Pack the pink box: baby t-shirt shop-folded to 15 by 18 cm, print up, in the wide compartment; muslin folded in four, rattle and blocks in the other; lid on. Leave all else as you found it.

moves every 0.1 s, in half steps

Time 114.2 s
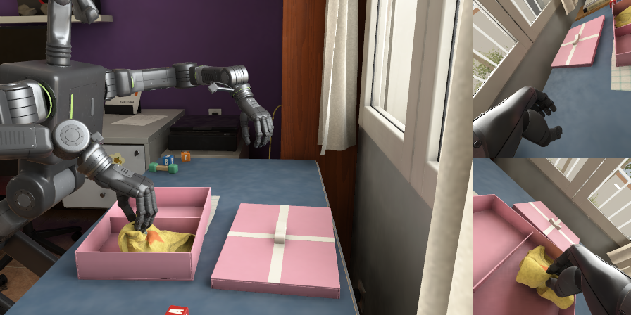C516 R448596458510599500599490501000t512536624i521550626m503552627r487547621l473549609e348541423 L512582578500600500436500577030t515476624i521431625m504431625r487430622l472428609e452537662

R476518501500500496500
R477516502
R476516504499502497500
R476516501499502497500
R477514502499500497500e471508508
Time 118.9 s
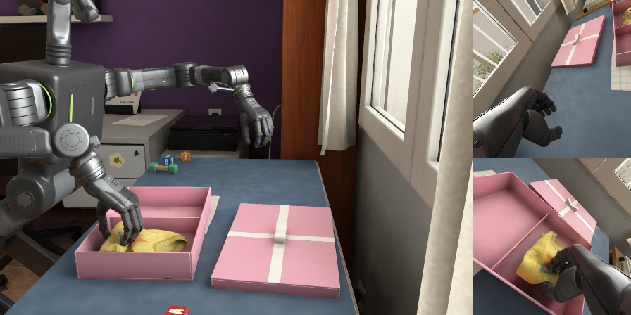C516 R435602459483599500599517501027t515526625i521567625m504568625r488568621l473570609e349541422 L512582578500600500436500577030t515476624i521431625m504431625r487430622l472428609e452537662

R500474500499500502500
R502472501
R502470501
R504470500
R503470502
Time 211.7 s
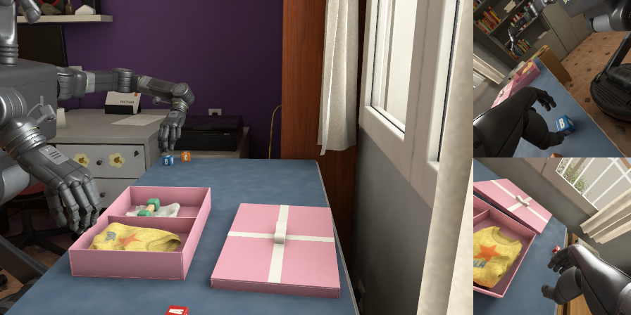C516 R428577423500600501598500478034t515523624i521571625m504571626r487572622l472574609e326530434 L438600627495598483525517595050t515486625i524421626m506420625r490460566l479461560e384545697

L499530502
L499534502
L498534499
L498526499
L497514501
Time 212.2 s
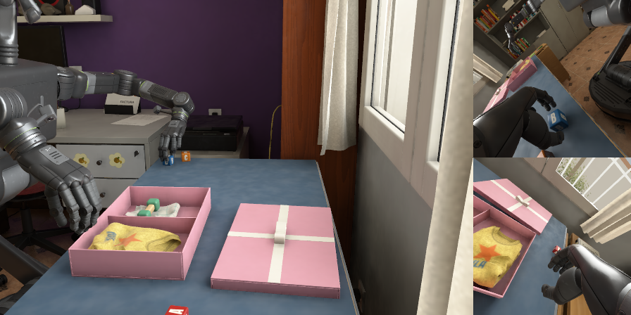C516 R428577423500600501598500478034t515523624i521571625m504571626r487572622l472574609e326530434 L438608627495598483524517595050t515486625i524421626m506420625r490460566l479461560e385547696

hold
hold
hold
Lt500493500i500505500m500505500
hold
Lt500493500i500506500m500505500
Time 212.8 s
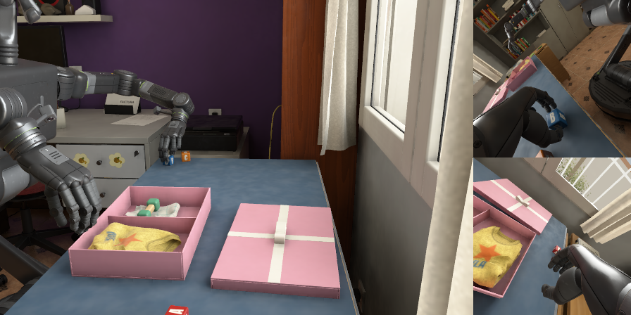C516 R428577423500600501598500478034t515523624i521571625m504571626r487572622l472574609e326530434 L437608627495598483524517595040t515480625i524425626m506425625r490460566l479461560e385547696

Lt500494500i500506500m500505500
Lt500495500i500506500m500505500
Lt500495500i500506500m500505500
Lt500494500i500506500m500505500
Lt500496499i499503499m500501499
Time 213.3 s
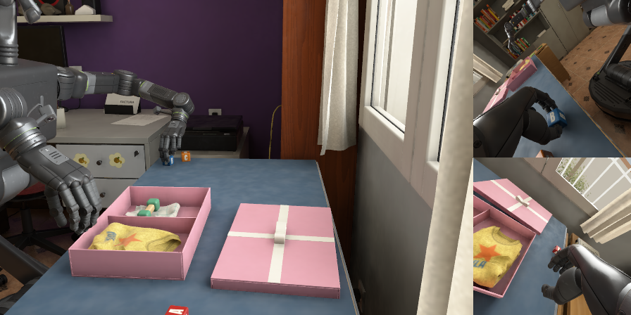C516 R428577423500600501598500478034t515523624i521571625m504571626r487572622l472574609e326530434 L437608627495598483524517595029t515475625i525432626m506430626r490460566l479461560e385547696

Lt501489497i499505498m500504498r500500499l500500499
Lt502483495i498508498m500507498r500500497l501500497
Lt502481495i499509498m500508498
Lt502482495i499510498r500500497l501500497
Lm499508497r500500497l500500498
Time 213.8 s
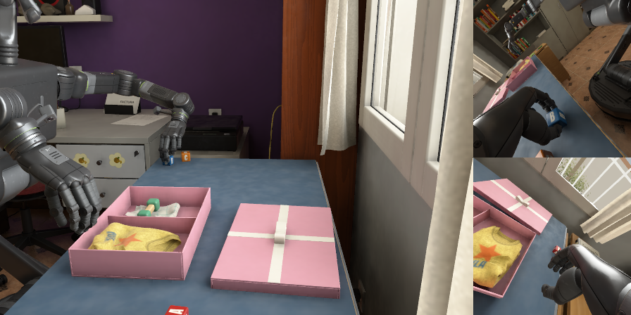C516 R428577423500600501598500478034t515523624i521571625m504571626r487572622l472574609e326530434 L437608627495598483524517595027t515474625i524432626m507431625r490460562l479461556e385547696

Ll500500498
Lr500500497l500500498
hold
Lr500499497l500499498
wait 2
L500488500r499499499l500499498
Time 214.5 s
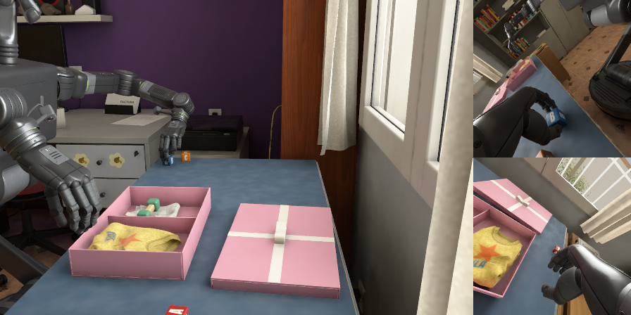C516 R428577423500600501598500478034t515523624i521571625m504571626r487572622l472574609e326530434 L437608627495598483524517595027t515474625i524432626m506431625r490459557l479459553e385547696

L498474499
L498456499
L498448496r500498499
L499448487500492500500
L501458479500482500500
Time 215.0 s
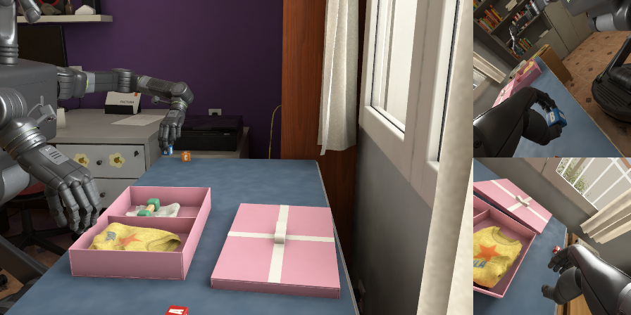C516 R428577423500600501598500478034t515523624i521571625m504571626r487572622l472574609e326530434 L437597625496599483521517596027t515474625i524432626m506431625r490457556l478459551e384545697

L505466465500474500500
L509472451500472500500
L513476437498470499500
L518480431498470499500e525492487
L517482428500470500500e528496485
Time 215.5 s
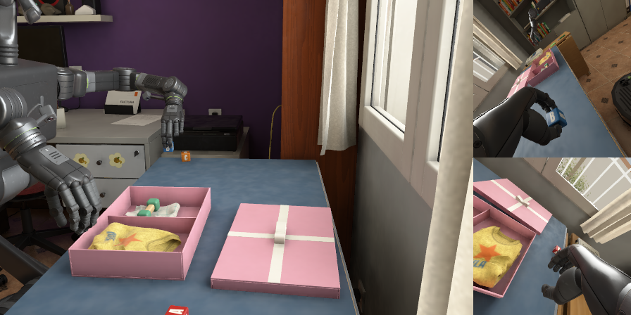C516 R428577423500600501598500478034t515523624i521571625m504571626r487572622l472574609e326530434 L441591611500599483495517598027t515474625i524432626m506431625r490457556l478459551e386544696

L517486428500472500500e533498481
L515492434498472499500
L516494437499470497500
L515494439498470499500
L515494439500470500500
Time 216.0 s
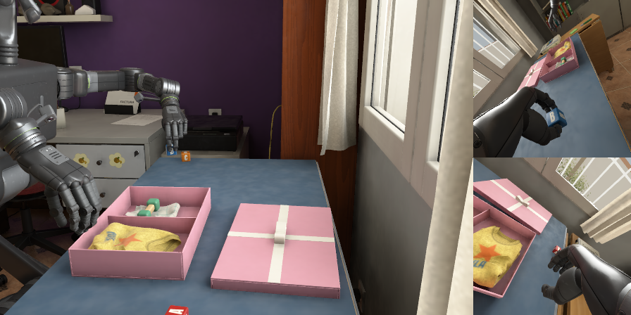C516 R428577423500600501598500478034t515523624i521571625m504571626r487572622l472574609e326530434 L446589593505598483470517594027t515474625i524432626m506431625r490457556l478459551e395543690

L515494439500470500500
L515496439500470500500
L516496437498470499500
L518496438498470499500e549496448
L518496438500470500500
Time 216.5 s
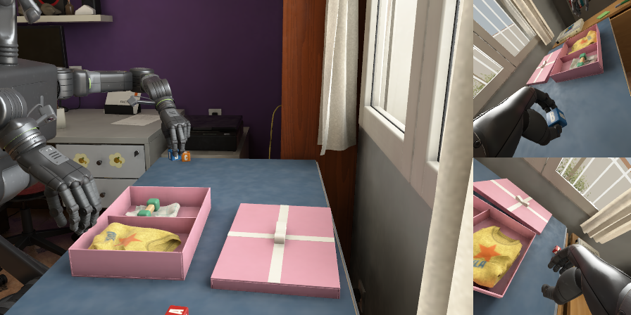C516 R428577423500600501598500478034t515523624i521571625m504571626r487572622l472574609e326530434 L451589576509599486446517583027t515474625i524432626m506431625r490457556l478459551e407543679

L518496438500470500500
L519496436498470499500
L519496436498470499500
L519496436500470500500t501482495m500507498
L517496435501470498500
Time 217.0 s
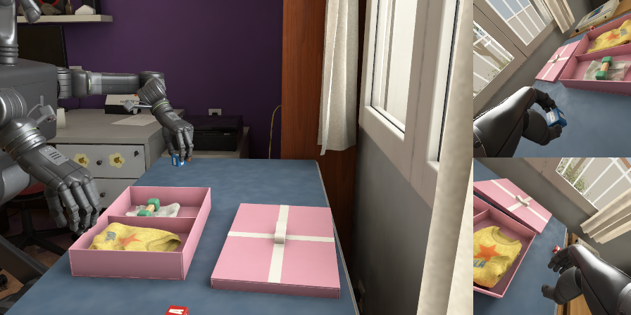C516 R428578423500600501598500478034t515523624i521571625m504571626r487572622l472574609e326530434 L457588559512599489426517565027t515474625i524432626m506431625r490457556l478459551e419545662

L517496435501470498500e537502415
L517498435498472499500e532500411
L517496435498472499500
L515498434500472500500
L515496434500470500500
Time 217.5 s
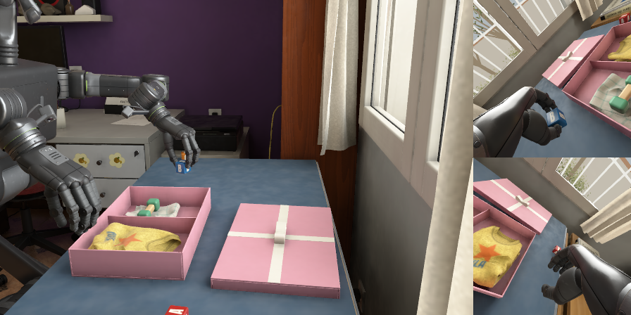C516 R428577423500600501598500478034t515523624i521571625m504571626r487572622l472574609e326530434 L461588541515599492412517544027t514474625i524432626m506431625r490457556l478459551e427546639

L514498433500470500500
L514498433501472498500
L513498430499472497500e498494397
L511502429499472497500
L511508426500474500500
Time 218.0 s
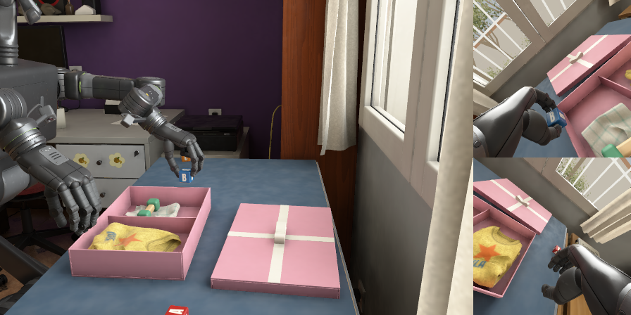C516 R428578423500600501598500478034t515523624i521571625m504571626r487572622l472574609e326530434 L465589523517599497403517520027t514474625i524432626m506431625r490457556l478459551e428546612

L509522433500478500500
L509536449498482499500
L507548474499488497500
L505550492
L503548502e494520491
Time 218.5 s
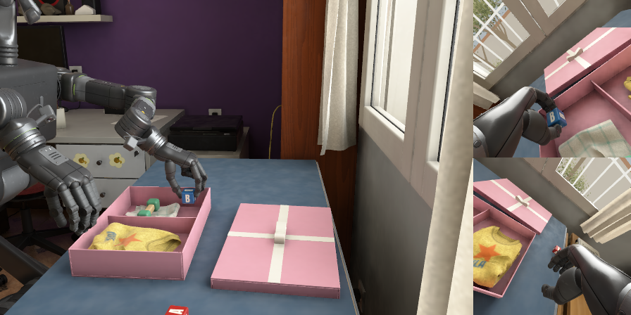C516 R428577423500600501598500478034t515523624i521571625m504571626r487572622l472574609e326530434 L468600513518598499402518509027t514474625i524432626m506431625r490457556l478459551e423552595

L501540503
L501532503
L498522503
L498508503
L499502502
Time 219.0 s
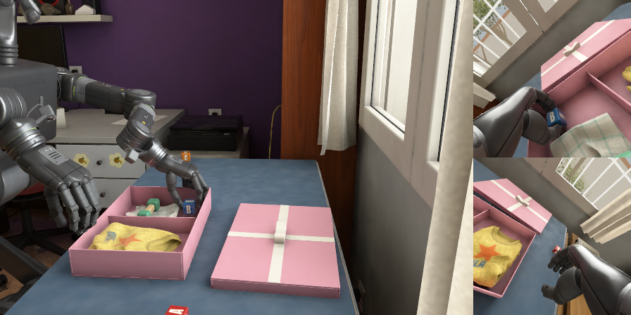C516 R428577423500600501598500478034t515523624i521571625m504571626r487572622l472574609e326530434 L468607513518598499402518509027t514474625i524432626m506431625r490457556l478459551e422555595

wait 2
Lt502486496i499508498m500506498
Lt500495499i500503499m500502499
Lt500501500i500499500m500499500
Lt500501500i500498500m500498500
L498498503t500501500i500498500m500498500
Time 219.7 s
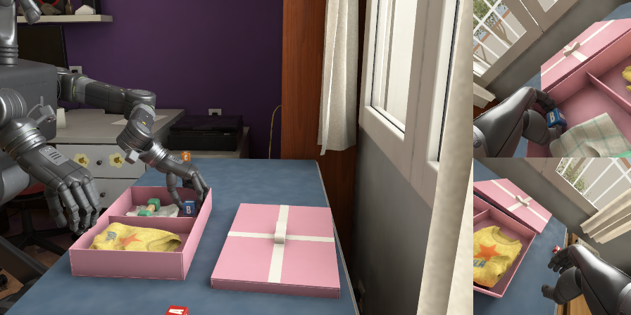C516 R428578423500600501598500478034t515523624i521571625m504571626r487572622l472574609e326530434 L468607513518598499402518509031t514476625i524431626m506430625r490457556l478459551e422555595

Lt500502500i500497500m500497500
Lt500503500i500496500m500496500
L499498502i500497500m500497500
hold
hold
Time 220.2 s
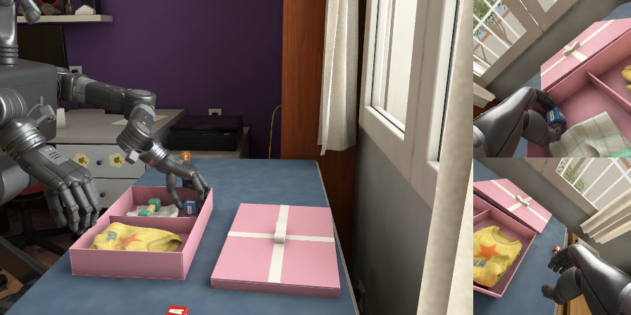C516 R428577423500600501598500478034t515523624i521571625m504571626r487572622l472574609e326530434 L468607513518598499402518509038t514479625i524426626m506426625r490457556l478459551e422555595

hold
L496496502
L493496503
Lt501501500m500501500r500502503l500500502
L496496502i499501500m500502500r500503504l500501503
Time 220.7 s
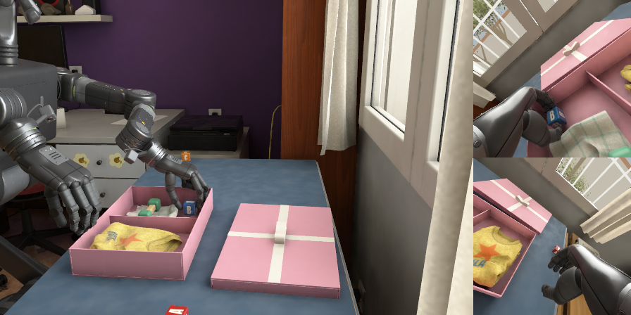C516 R428577423500600501598500478034t515523624i521571625m504571626r487572622l472574609e326530434 L467607513518598499402518509038t514479625i524426626m506425625r490458557l478459551e422555595

L496490502r500502506l501502506
L496480502
L498466503r500500502l500501504
L498454503r500500502l500500502
L496442502r500500502l500500502
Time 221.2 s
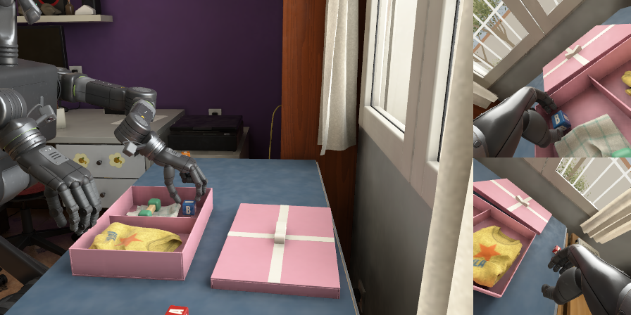C516 R428577423500600501598500478034t515523624i521571625m504571626r487572622l472574609e326530434 L467601513518598499402518509037t515480625i523427626m506427625r490460563l478461558e423552596

L494438501r500500502e504464498
L496458502r500500502
L496480502
hold
hold
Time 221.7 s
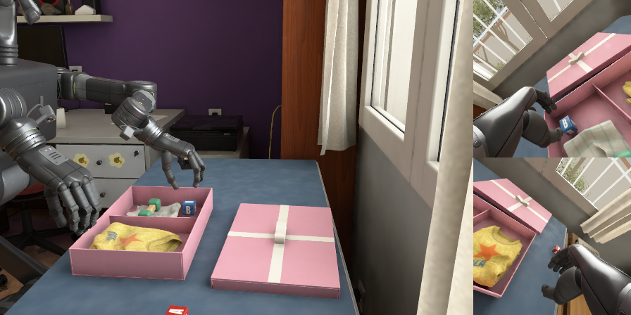C516 R428578423500600501598500478034t515523624i521571625m504571626r487572622l472574609e326530434 L466593513518598499402518509037t515480625i523427626m506427625r490460566l478461559e424547596

L498494515500504500500t500502500i500498500m500497500
L495486527500506500500t500506500i500494500m500493500
L490480546498510499500i500494500m500494500
L488478561498516499500
L485484580498522499500
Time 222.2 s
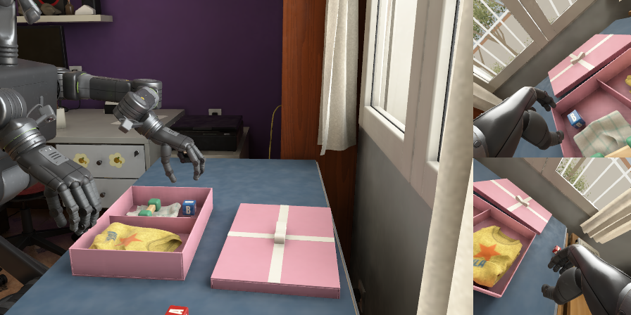C516 R428577423500600501598500478034t515523624i521571625m504571626r487572622l472574609e326530434 L464590522518598497403519516049t515485625i523421626m506421625r490460566l478461559e427547607

L485492592498526499500e514496617
L483498598500530500500e506496626
L484498601500530500500e495498629
L484498601499530502500e483500629
L484498604498530499500e470498630
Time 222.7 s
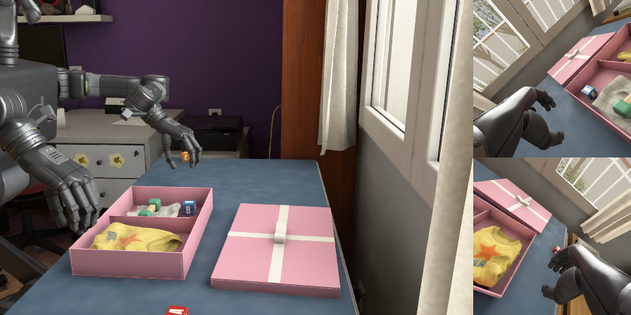C516 R428577423500600501598500478034t515523624i521571625m504571626r487572622l472574609e326531434 L461589546518598491411520540049t515485625i523421626m506421625r490460566l478461559e427546641

L484500604498530499500e460498628
L484500604498528499500e449494622
L487498603498528499500
L487498603498530499500
L487500603500530500500
